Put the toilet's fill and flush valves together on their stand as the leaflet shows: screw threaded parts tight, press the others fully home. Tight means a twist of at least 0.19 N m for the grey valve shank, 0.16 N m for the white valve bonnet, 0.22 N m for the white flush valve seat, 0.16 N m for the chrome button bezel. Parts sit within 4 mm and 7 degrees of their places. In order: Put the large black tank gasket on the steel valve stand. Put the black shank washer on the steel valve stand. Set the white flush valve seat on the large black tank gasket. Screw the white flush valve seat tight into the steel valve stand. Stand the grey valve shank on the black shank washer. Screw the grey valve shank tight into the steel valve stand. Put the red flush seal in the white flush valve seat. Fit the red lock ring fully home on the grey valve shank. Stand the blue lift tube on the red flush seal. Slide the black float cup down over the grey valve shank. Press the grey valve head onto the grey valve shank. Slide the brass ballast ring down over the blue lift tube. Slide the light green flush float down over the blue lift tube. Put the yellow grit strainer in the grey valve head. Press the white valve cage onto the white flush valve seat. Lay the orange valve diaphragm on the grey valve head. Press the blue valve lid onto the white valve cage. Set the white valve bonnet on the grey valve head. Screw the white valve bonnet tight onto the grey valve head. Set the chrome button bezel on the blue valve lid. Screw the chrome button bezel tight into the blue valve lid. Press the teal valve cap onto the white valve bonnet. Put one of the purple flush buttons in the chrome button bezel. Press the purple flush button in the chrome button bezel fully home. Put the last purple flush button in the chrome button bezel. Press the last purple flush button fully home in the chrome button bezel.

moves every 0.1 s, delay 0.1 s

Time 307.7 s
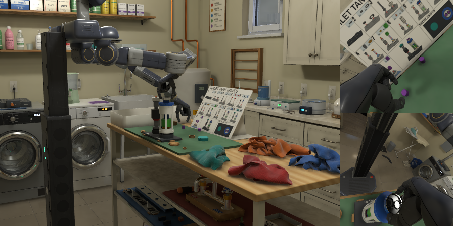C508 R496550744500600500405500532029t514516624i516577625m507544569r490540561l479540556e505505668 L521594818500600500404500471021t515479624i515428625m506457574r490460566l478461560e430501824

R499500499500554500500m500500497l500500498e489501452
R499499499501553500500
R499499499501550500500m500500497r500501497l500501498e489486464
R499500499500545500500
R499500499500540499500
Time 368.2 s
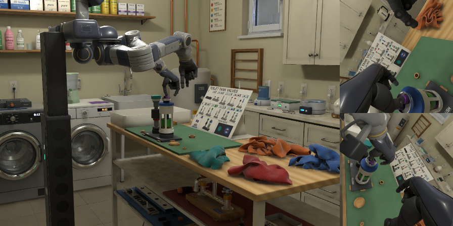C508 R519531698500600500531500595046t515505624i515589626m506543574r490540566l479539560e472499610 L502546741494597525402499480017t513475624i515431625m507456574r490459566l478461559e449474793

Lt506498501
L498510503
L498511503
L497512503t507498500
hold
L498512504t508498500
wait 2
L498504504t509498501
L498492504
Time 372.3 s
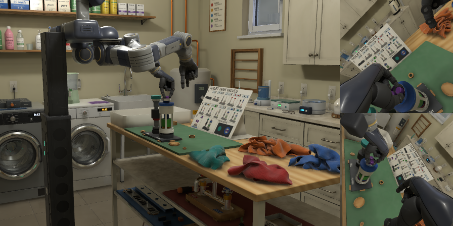C508 R519532698500600500531500595046t515505624i515589626m506543574r490540566l479539560e472500610 L497548741500600500407500463006t515468625i515437626m507456575r490460566l479461560e446477802

Lt500495498i500505498m500500498r500499498l500500499
Lt500492498i500506498m500500497r500500497l500500497
Lt500491498i501507498l501500497
Lm500500497r500500497
Lt500493498m500500497r500500497l501499497
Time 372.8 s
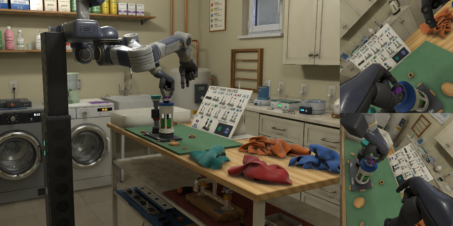C508 R519532698500600500531500595046t515505624i515589626m506543574r490540566l479539560e472500610 L497549741500600500407500463005t515467624i515438625m507456572r490460563l479461557e446477802

Lm500500497
Lm500500497r500500497
Lm500500497l500500498
L498499500
Lm500500497r500499498l500499498
L498498500
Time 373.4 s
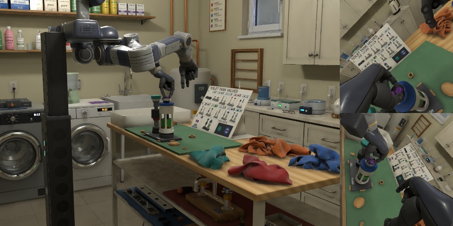C508 R519532698500600500531500595046t515505624i515589626m506543574r490540566l479539560e472500610 L497549741499600500407500463005t515467624i515438625m507456567r491460559l479460553e446477802

hold
Lt501494499r499499499
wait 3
L499498500
hold
L499497500
hold
L498498501t501493498i501508498r500499500
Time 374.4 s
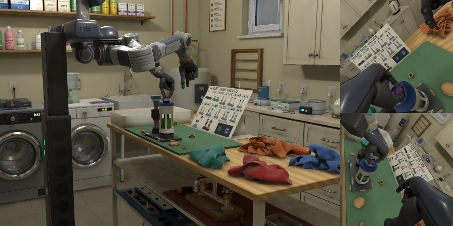C508 R519532698500600500531500595046t515505624i515589626m506543574r490540566l479539560e472500610 L497548741499600500407500463005t515467624i515438625m507456565r490458557l479459552e446477802

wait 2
Lt500496499i501505499
Lt500499500i500502500
Lt500501500i500499500
Lt500503500i500498500
Lt500503500i500497500
hold
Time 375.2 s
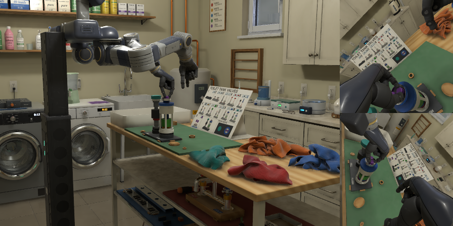C508 R519532698500600500531500595046t515505624i515589626m506543574r490540566l479539560e472500610 L497547741500600500407500463004t516466624i516439625m507456565r490458557l479459552e445476802

hold
hold
Lt500502500m500501503r500500502l500501502
L499500500m500502504r500500504l500501504
L499501500t500502500m499500507r500500504l500501503
L499502500r500502506
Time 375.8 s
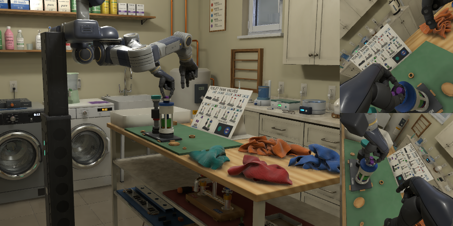C508 R519532698500600500531500595046t515505624i515589626m506543574r490540566l479539560e472500610 L497548741500600500407500463008t515470624i516436626m507458568r490458560l478460555e446477802

L498503500r500502504l500500502
L498502501m500500502r500501503
Li499499500m500500502
Lr500500501l500500502
hold
Lt500497500i500504500m500500501l501501502
Lt500496500
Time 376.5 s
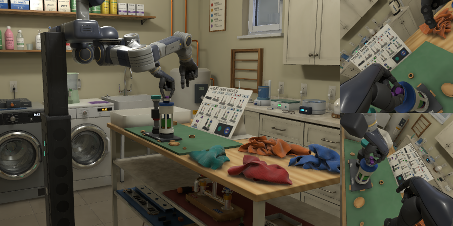C508 R519532698500600500531500595046t515505624i515589626m506543574r490540566l479539560e472500610 L497549740500600501407500463009t515470624i515436625m506457574r490460566l478460558e446477802

Lt500496500i501505500
Lt500501500i501506500
Li501507500
Li501508500
Lt500498500i501506499
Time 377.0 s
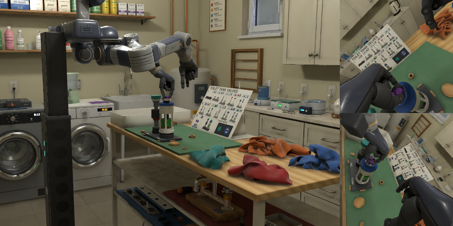C508 R519532698500600500531500595046t515505624i515589626m506543574r490540566l479539560e472500610 L497548741501600501407501463008t515470625i516439627m506457574r490460566l479461559e446477802

Lt500491498i501510496m500500499r500500499l500500499
Lt501485496i502515494m500500497r500500497l500500497
Lt501482495i503518493l501500497
Lm500500497r500500497
Lt501484495m500500497r500500497l501499498
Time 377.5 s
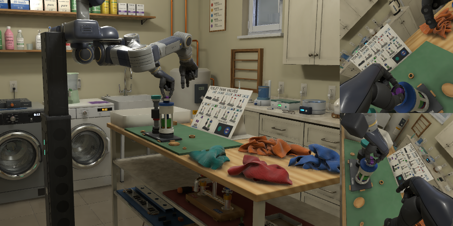C508 R519532698500600500531500595046t515505624i515589626m506543574r490540566l479539560e472500610 L497549741500600501407500463005t515468624i516441626m506456572r490460564l479461557e446477802

Lm500500497l501500498
Lm500500497r500500497l500500498
Lm500500497r500500497l500500498
hold
L497501500m500500497r500499497l500499498
L497500500
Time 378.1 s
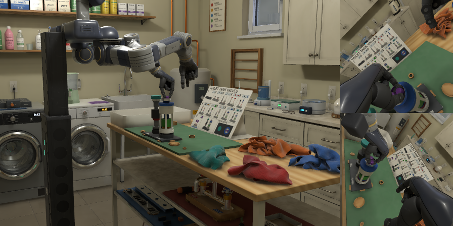C508 R519532698500600500531500595046t515505624i515589626m506543574r490540566l479539560e472500610 L497549741500600501407500463004t515468624i516441626m506456567r490460559l479460553e446477802

L497499500t502485495m500500497
hold
L497499500m500499498r499499499l500499499
hold
hold
L498498500r500498499
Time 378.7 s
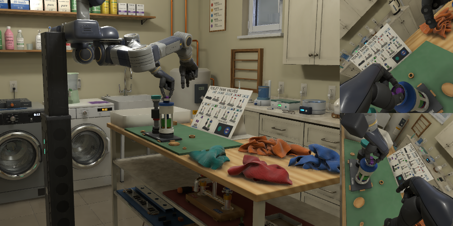C508 R519532698500600500531500595046t515505624i515589626m506543574r490540566l479539560e472500610 L497548741500600501407500463005t515467624i516440626m506455563r490458556l478459551e446477802

L498497500
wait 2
L498499500t501489497i502514495
L498500500t500496499i500505499
Lt500501500i500499500
Lt500502500i500498500
L498499500t500503500i500497500
L498495501t500504500i500496500e499495499
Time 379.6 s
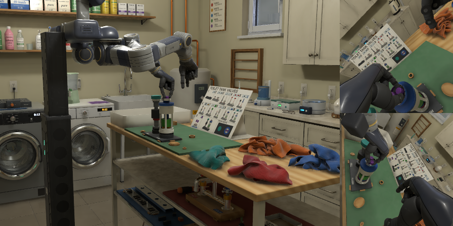C508 R519532698500600500531500595046t515505624i515589626m506543574r490540566l479539560e472500610 L497548741500600500407500463007t515469624i515438627m506455563r490457556l478459551e446477802

L497480502t500508500i499490499m500502503r500502504l500500503e495487502
L494465505t500505500m500503505r500501504l500501503e490482507
L482463515500503500500i500496499m500500506r500502507l501502506
L470469527500505500500m500500506r500500504l500501503e472494535
L463476534499505500500m500499506r500500504l500500503e465503543
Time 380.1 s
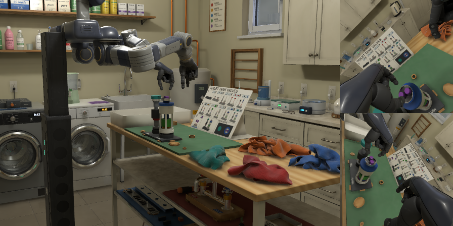C508 R519532698499600500531500595046t515505624i515589626m506543574r490540566l479539560e472500610 L494537743500600501407500464018t515476624i515429626m506457568r490459560l478460555e441470806

L461482537499506500500i500501500m500500502r500500502l500500502e461514544
L460487537500507500500m500500502r500500502
L459489537501507500500m500500502
L458492537500507501500r500501501l501500501e443524537
L458495537500507501500r500501501e438532533
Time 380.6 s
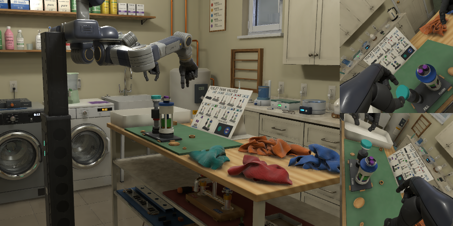C508 R519532698500600500531500595046t515505624i515589626m506543574r490540566l479539560e472500610 L474527763501600500403501475018t515476624i515430626m507457573r490459565l478460558e418474829

L458498538500507500500
L459501537500506500500r500500501
L467508529500504501500
L477512520500503501500
L489509510
